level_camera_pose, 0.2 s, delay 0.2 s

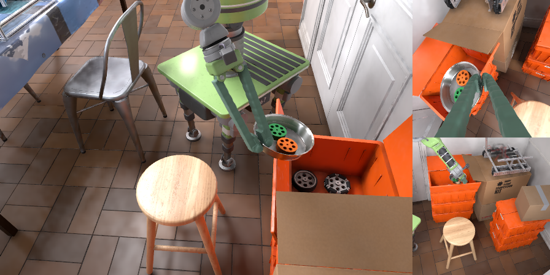R 99 515 472, 39 83 -39, -87 20 -44, 4. Camera 1318, -4 72 69, 100 5 0
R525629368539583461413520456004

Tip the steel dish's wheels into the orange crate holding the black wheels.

R547637362531586460417504444000
